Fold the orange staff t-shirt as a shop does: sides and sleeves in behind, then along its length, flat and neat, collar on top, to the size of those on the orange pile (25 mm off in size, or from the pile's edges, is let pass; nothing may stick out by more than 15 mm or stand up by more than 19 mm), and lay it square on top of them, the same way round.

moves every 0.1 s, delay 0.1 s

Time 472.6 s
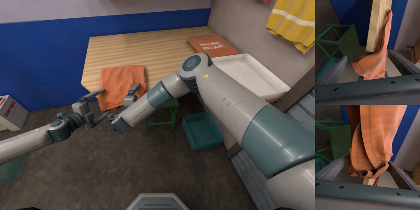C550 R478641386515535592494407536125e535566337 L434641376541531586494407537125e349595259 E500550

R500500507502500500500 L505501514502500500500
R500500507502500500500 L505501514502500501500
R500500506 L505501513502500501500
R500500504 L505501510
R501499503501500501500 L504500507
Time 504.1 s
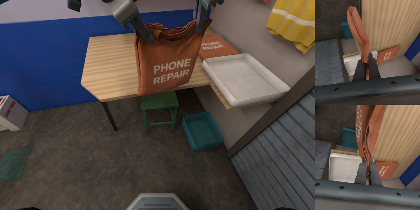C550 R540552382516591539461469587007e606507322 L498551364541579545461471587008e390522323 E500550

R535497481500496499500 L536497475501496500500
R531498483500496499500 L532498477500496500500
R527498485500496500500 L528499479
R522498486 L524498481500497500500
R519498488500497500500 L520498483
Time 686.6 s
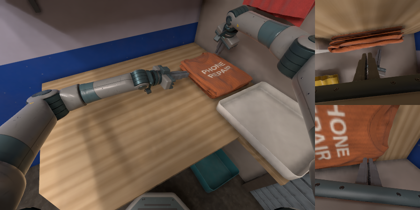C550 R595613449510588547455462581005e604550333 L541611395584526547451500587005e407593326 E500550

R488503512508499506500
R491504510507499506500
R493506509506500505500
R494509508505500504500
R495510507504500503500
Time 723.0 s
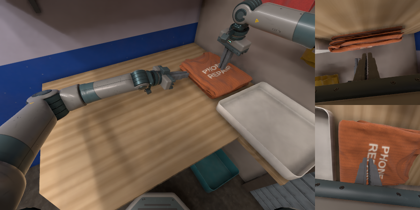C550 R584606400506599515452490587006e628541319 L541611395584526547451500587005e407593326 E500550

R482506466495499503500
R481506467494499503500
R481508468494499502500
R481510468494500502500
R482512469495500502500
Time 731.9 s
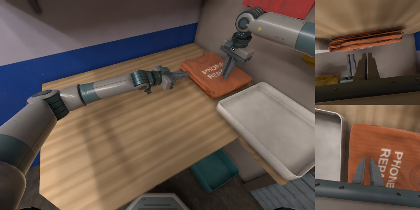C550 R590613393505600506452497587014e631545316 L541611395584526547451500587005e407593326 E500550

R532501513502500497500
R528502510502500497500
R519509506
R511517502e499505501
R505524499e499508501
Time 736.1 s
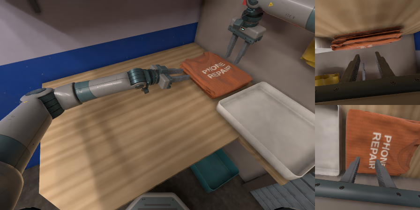C550 R594594402508599513451492587047e629536318 L537609393584528547451500587047e403590326 E500550

R487483471501500502514 L475484479497500506514
R487486470 L476485478497500506500
R487487470500500502513 L475484478497501506513
R486488470 L476485477496501506500
R486488470500500501514 L476484477496500506514
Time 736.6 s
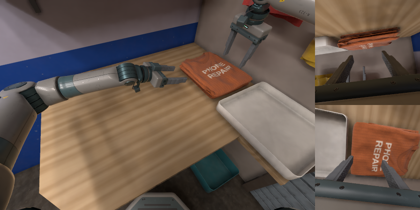C550 R590589392506599515452490587088e634534313 L528603385582536546451500587088e394582324 E500550

R485489469500500502500e509494490 L476485476496500506500
R486490469500500502514 L476485476497500506514
R485490468 L476485476497501506500
R485491468500500501512 L476485476497501506512
R484491467500500501500 L477485475496500506500
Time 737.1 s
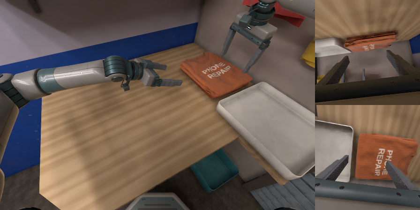C550 R585585381504599515452489587116e638532308 L519598377578544544451500587116e385572322 E500550

R484493466501500502500 L477486475496500506500
R484494466 L478486474496500507500e483471493
R485495466 L478486475497500506500e484472492
R485496469 L481487477497501506500
R487497473500499501500 L483489480497500505500
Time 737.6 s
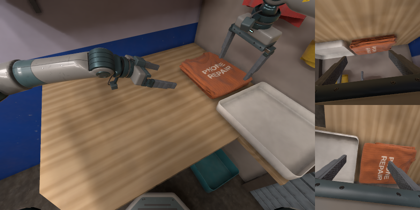C550 R579583368503599517452486587128e642531304 L511593368575552542451500587128e378562319 E500550

R489498478 L487491484
R492499483500500501500 L490494487498500503500
R495499489 L494496491
hold
L498499497
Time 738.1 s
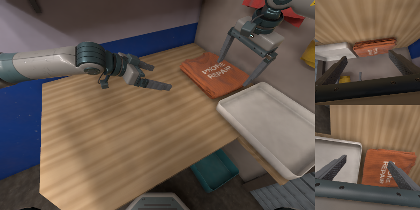C550 R575582360502598517452486587128e643531303 L506590362572557540451500587128e375556317 E500550

hold
hold
hold
hold
hold
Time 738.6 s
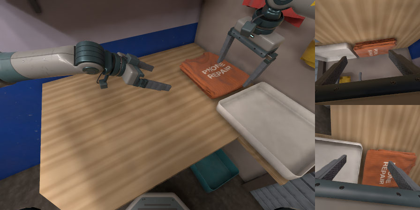C550 R575582360502599517452486587128e643531302 L505590361572557540451500587128e374556317 E500550

hold
hold
hold
hold
hold
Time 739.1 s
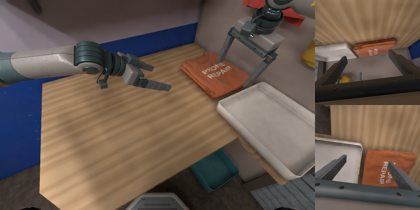C550 R575582360502599517452486587128e643531302 L505589361572557540451500587128e374556317 E500550

done
